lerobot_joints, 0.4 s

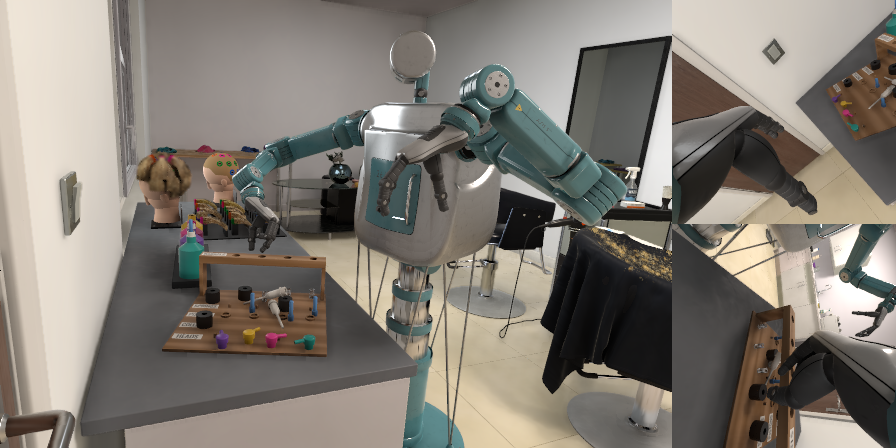R joints 61 56 -76 102 110 -42 -98, 458 -156 120, 45 27 -85, -38 92 9, 11, tips 15 28 125, 16 65 125, 6 43 74. L joints 39 68 -4 117 76 -91 14, 438 381 339, 0 0 -100, -97 26 0, 96, tips 15 12 123, 21 -106 124, 4 -106 125. Torso joints 365. Base. Camera 976 883 476, -58 -78 -24, -81 59 6
{"right_j1.pos": 61.2, "right_j2.pos": 56.2, "right_j3.pos": -76.3, "right_j4.pos": 102.2, "right_j5.pos": 110.3, "right_j6.pos": -42.0, "right_j7.pos": -98.2, "right_grip.pos": 12, "right_thumb_x.pos": 15.1, "right_thumb_y.pos": 28.2, "right_thumb_z.pos": 124.6, "right_index_x.pos": 15.5, "right_index_y.pos": 65.4, "right_index_z.pos": 125.2, "right_middle_x.pos": 6.2, "right_middle_y.pos": 43.3, "right_middle_z.pos": 74.1, "left_j1.pos": 39.4, "left_j2.pos": 68.4, "left_j3.pos": -3.7, "left_j4.pos": 116.6, "left_j5.pos": 76.4, "left_j6.pos": -91.1, "left_j7.pos": 14.4, "left_grip.pos": 100, "left_thumb_x.pos": 15.2, "left_thumb_y.pos": 12.0, "left_thumb_z.pos": 123.1, "left_index_x.pos": 21.2, "left_index_y.pos": -105.6, "left_index_z.pos": 124.2, "left_middle_x.pos": 4.1, "left_middle_y.pos": -106.2, "left_middle_z.pos": 125.3, "t1.pos": 365.3, "forward.pos": 0.0, "left.pos": 0.0, "turn_left.pos": 0.0}

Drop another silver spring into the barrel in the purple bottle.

{"right_j1.pos": 54.5, "right_j2.pos": 53.3, "right_j3.pos": -72.8, "right_j4.pos": 100.6, "right_j5.pos": 116.2, "right_j6.pos": -47.3, "right_j7.pos": -120.6, "right_grip.pos": 12, "right_thumb_x.pos": 15.1, "right_thumb_y.pos": 28.7, "right_thumb_z.pos": 124.2, "right_index_x.pos": 14.7, "right_index_y.pos": 65.1, "right_index_z.pos": 125.5, "right_middle_x.pos": 6.3, "right_middle_y.pos": 43.2, "right_middle_z.pos": 74.3, "left_j1.pos": 39.4, "left_j2.pos": 68.4, "left_j3.pos": -3.7, "left_j4.pos": 116.6, "left_j5.pos": 76.4, "left_j6.pos": -91.1, "left_j7.pos": 14.4, "left_grip.pos": 100, "left_thumb_x.pos": 15.2, "left_thumb_y.pos": 11.9, "left_thumb_z.pos": 123.1, "left_index_x.pos": 21.2, "left_index_y.pos": -105.6, "left_index_z.pos": 124.3, "left_middle_x.pos": 4.1, "left_middle_y.pos": -106.1, "left_middle_z.pos": 125.3, "t1.pos": 365.3, "forward.pos": 0.0, "left.pos": 0.0, "turn_left.pos": 0.0}
